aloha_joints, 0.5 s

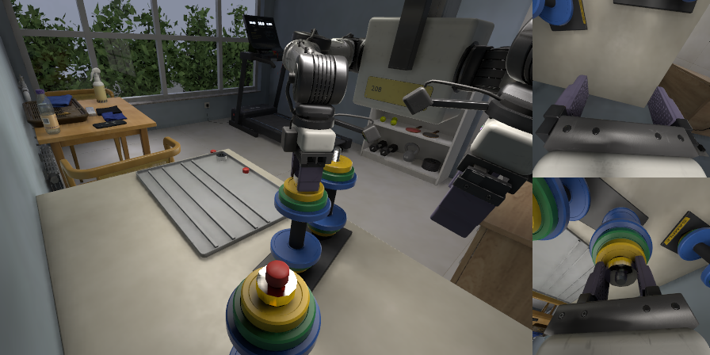R joints 92 -14 -98 37 98 -87 84, 628 117 243, 0 0 -100, 54 84 0, 42. L joints 100 50 -97 78 105 -86 -54, 607 348 309, 2 -17 -99, -99 -14 0, 94. Torso joints 381. Base. Camera 977 397 479, -59 -65 -48, -76 65 6
[1.753, 0.873, -1.699, 1.363, 1.825, -1.509, -0.945, 1.00, 1.613, -0.242, -1.709, 0.647, 1.711, -1.512, 1.458, 0.45, 0.381, 0.000, 0.000, 0.000]

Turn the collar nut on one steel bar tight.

[1.755, 0.873, -1.699, 1.363, 1.826, -1.511, -0.945, 1.00, 1.621, -0.246, -1.728, 0.645, 1.733, -1.510, 2.501, 0.58, 0.380, 0.000, 0.000, 0.000]
